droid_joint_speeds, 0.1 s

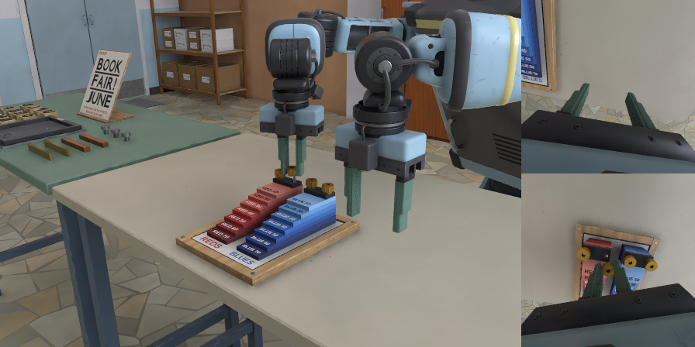R joints 122 2 -98 60 -81 87 -165, 578 11 110, 0 -2 -100, -68 73 -1, 20. L joints 124 42 -98 75 97 -90 52, 600 312 136, 0 -1 -100, -33 94 -1, 66. Torso joints 424. Base. Camera 994 852 434, -36 -87 -33, -92 40 -5

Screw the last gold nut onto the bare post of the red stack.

[-0.01, 0.13, -0.02, 0.23, -0.02, -0.04, 0.10, 1.00, 0.00, 0.00, 0.00, -0.01, 0.00, 0.00, -0.01, 0.40, 0.000, 0.000, 0.000, 0.00]
